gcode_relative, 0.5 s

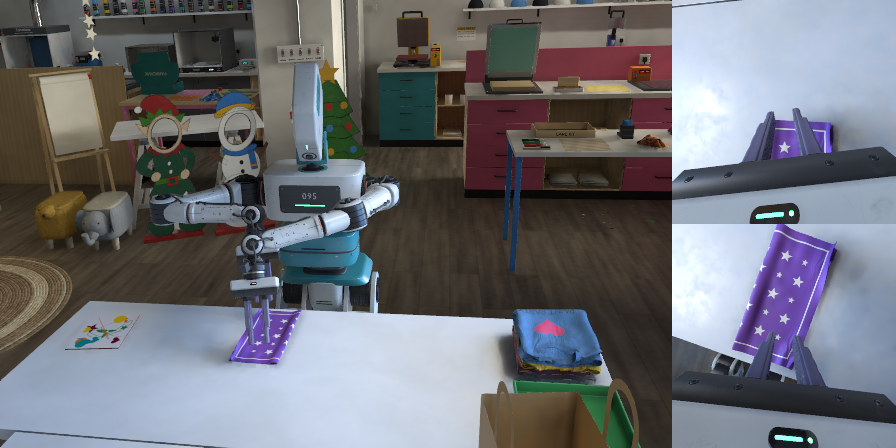R 380 -112 841, 29 12 -95, 20 -98 -6, 30. L 616 -58 838, 46 13 -88, 17 -98 -6, 31. Base. Camera 2031 430 1725, -92 -17 -35, -16 99 -4

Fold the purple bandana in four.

T1 G91 G1 X21.0 Y-5.4 Z12.2 A-0.2 B0.8 C9.2 S33.3
T2 G91 G1 X-6.1 Y11.9 Z5.4 A-0.9 B2.8 C-14.6 S33.6
